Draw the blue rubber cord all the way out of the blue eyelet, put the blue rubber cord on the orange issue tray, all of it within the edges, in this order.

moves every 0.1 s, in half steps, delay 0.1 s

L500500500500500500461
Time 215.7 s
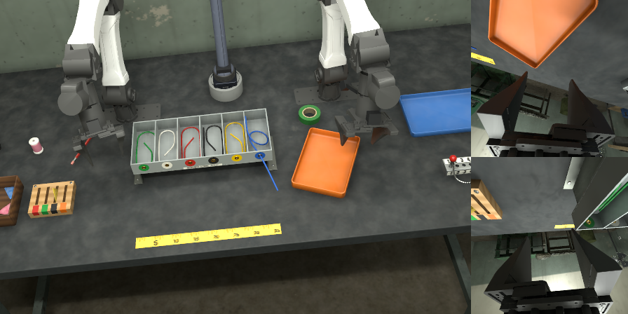C550 R395779487517583447594503534075 L552781490488593464599516506075

L488498496500496503500
L471494489503490507500
L443490480507482515500
L416486470511474520500
L396486467513466524500
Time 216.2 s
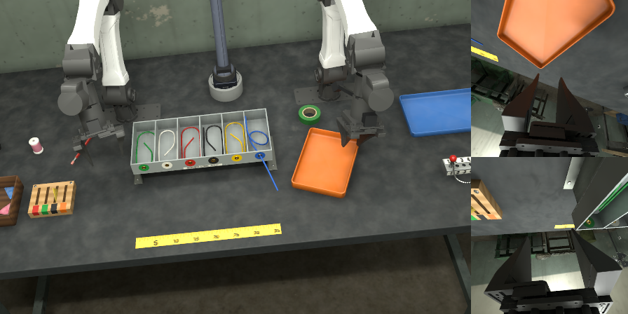C550 R395779487517583447594503534075 L545780488485593466597521514036

L385488469515462528500
L382494473515460530500
L382502481514462529500
L383512486513466526500
L387526487510470524500
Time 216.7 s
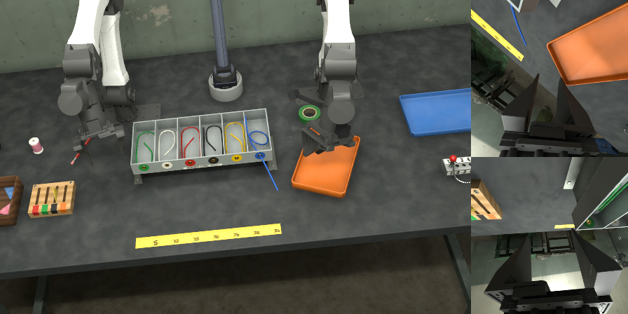C550 R395779487517583447594503534075 L520778482475592469581537545036

L405536492511476520500
L426538497511482515500
L451528500508488510500
L474518502
hold
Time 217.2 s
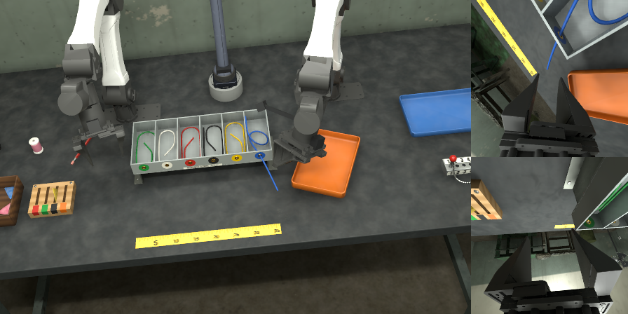C550 R395779487517583447594503534075 L502783480468590469568544559036

hold
L487520501
L477534501
L473548500
L471554499
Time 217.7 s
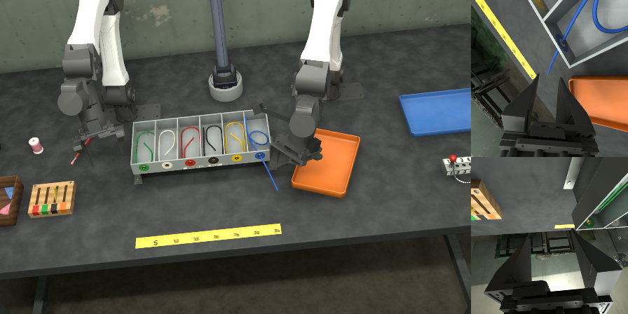C550 R395779487517583447594503534075 L500786480468590469568544559036

L474552499
L478544500
L487530501
hold
hold
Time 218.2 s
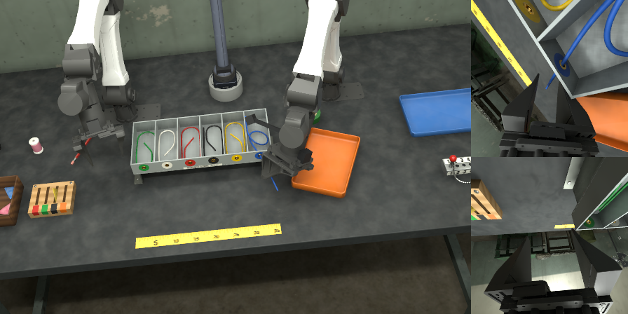C550 R395779487517583447594503534075 L495794479467589469567545559036

hold
L499512502504498498464
hold
hold
hold
hold
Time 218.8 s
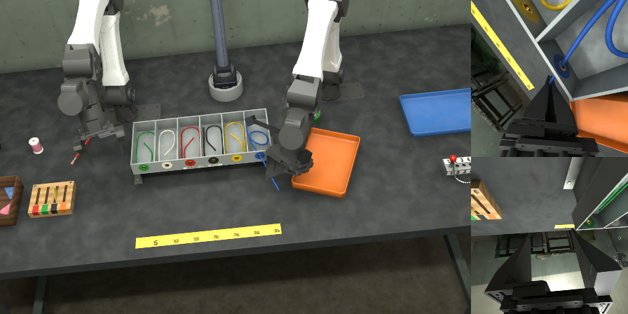C550 R395779487517583447594503534075 L495795479468590470567544559001

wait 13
L501502484498500496500
L505498465494500491500
L511490446492500487500
L519484435489500485500
L525480430489502485500
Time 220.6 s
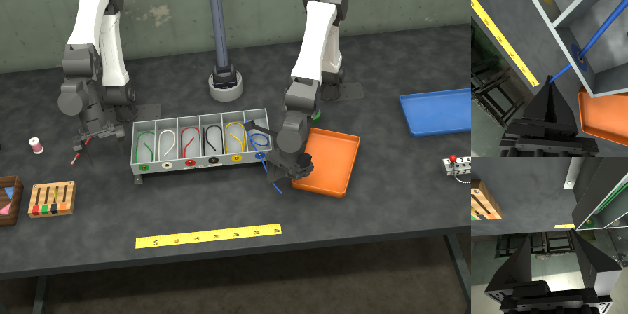C550 R395779487517583447594503534075 L496793473472590466569543558001

L533480428490502483500
L540476428491504481500
L547472433489504480500
L555464439491506481500
L564458447494508484500
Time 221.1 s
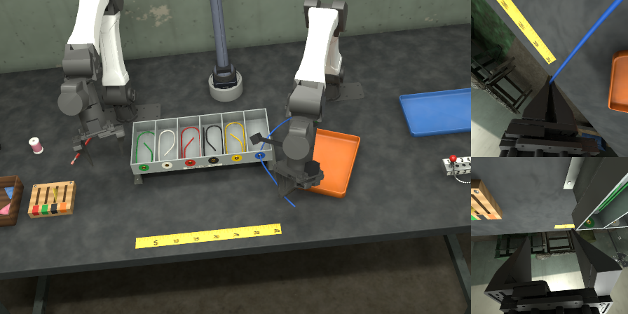C550 R395779487517583447594503534075 L504787456483589457576539552001

L575452455495512482500
L586448468497514481500
L592446477498516479500
L596446484500518478500
L598448493502520477500
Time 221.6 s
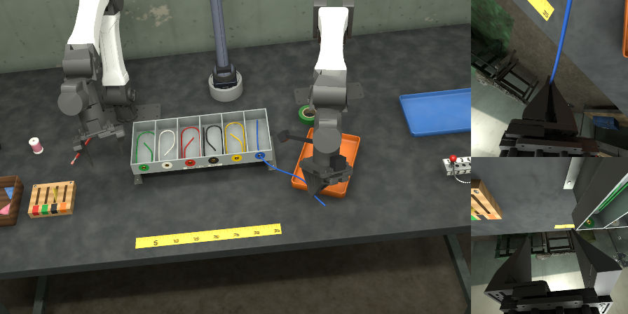C550 R395779487517583447594503534075 L522773447491588453586530541001

L597454507502520477500
L595460532503518478500
L593466555506518477500
L589458565505518479500
L586446562500518478500
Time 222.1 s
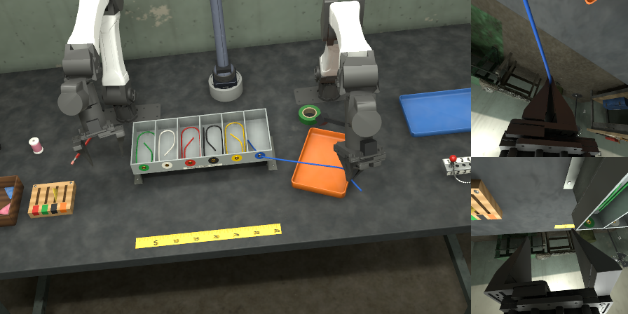C550 R395779487517583447594503534075 L543765451499590456595514528001

L583428541495518479500
L578414521490516479500
L572398499482514477500
L564396481474512477500
L556416473472508480500
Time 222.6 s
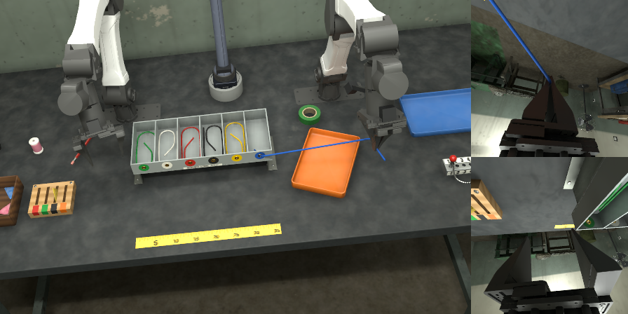C550 R395779487517583447594503534075 L557749458504588452599502513001

L546444473477502484500
L534470480
hold
hold
hold
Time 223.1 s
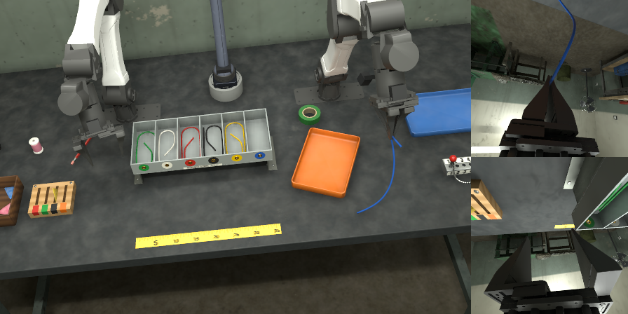C550 R395779487517583447594503534075 L562739455509581442599497511001

hold
hold
hold
hold
hold
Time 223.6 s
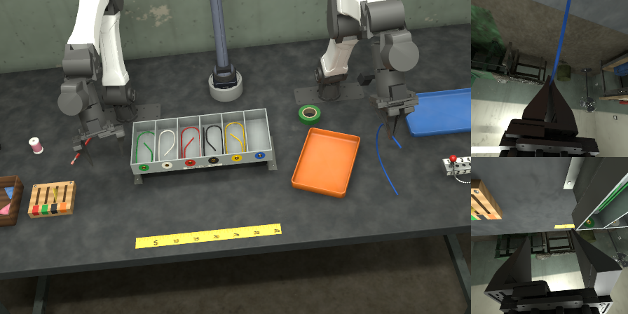C550 R395779487517583447594503534075 L562738455509581442599497511001

hold
hold
hold
hold
hold
